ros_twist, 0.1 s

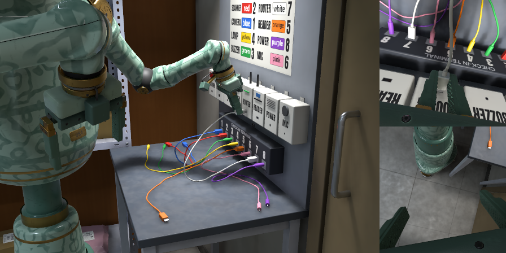R 358 -233 1165, -24 26 -93, 39 91 16, 110. L 406 498 1050, 28 24 -93, -64 77 1, 16. Base. Camera 766 -740 1394, -38 88 -30, 92 39 -2

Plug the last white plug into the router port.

right_twist: {linear: {x: 0.000, y: 0.000, z: 0.000}, angular: {x: 0.00, y: 0.00, z: 0.00}}
right_gripper: {position: 0.110}
left_twist: {linear: {x: 0.017, y: 0.019, z: 0.000}, angular: {x: 0.00, y: 0.00, z: 0.00}}
left_gripper: {position: 0.000}
cmd_vel: {linear: {x: 0.000, y: 0.000}, angular: {z: 0.00}}
